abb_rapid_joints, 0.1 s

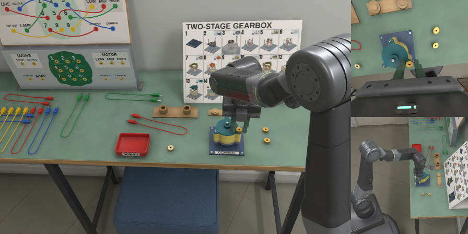R joints -9 30 89 0 61 -145, 526 12 90, 0 0 -100, -43 -90 0, 26. Torso joints 405. Base. Camera -88 352 861, 68 -15 -71, -29 -95 -8
MoveAbsJ [-9.5,29.9,89.2,0.1,60.9,-144.8], vmax, fine, tool0;
g_MoveTo 25.5;
Set_torso [405.0];
Set_base [0.0,0.0,0.0];

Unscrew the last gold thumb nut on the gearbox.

MoveAbsJ [-9.5,29.9,89.2,0.1,61.0,-115.4], vmax, fine, tool0;
